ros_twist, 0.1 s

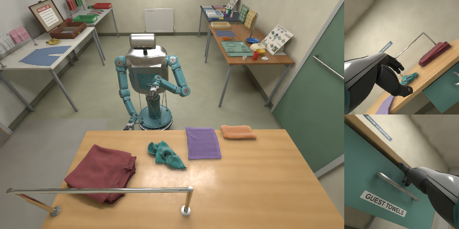R 655 -152 691, 88 -7 -46, 44 -19 88, 0, tips 65 96 80, 23 80 105, 4 84 111. L 484 63 938, 71 -6 -71, -70 6 -71, 54, tips 15 -12 125, 21 -81 125, 4 -82 125. Base. Camera 1473 217 1793, -70 1 -72, 2 100 -1

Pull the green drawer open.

right_twist: {linear: {x: 0.022, y: -0.011, z: -0.019}, angular: {x: 0.00, y: 0.00, z: 0.00}}
right_gripper: {position: 0.000}
right_thumb: {thumb_x: 0.000, thumb_y: 0.000, thumb_z: 0.000}
right_index: {index_x: 0.000, index_y: 0.000, index_z: 0.000}
right_middle: {middle_x: 0.000, middle_y: 0.000, middle_z: 0.000}
left_twist: {linear: {x: 0.000, y: 0.000, z: 0.000}, angular: {x: 0.00, y: 0.00, z: 0.00}}
left_gripper: {position: 0.055}
left_thumb: {thumb_x: 0.000, thumb_y: 0.000, thumb_z: 0.000}
left_index: {index_x: 0.000, index_y: 0.000, index_z: 0.000}
left_middle: {middle_x: 0.000, middle_y: 0.000, middle_z: 0.000}
cmd_vel: {linear: {x: 0.000, y: 0.000}, angular: {z: 0.00}}
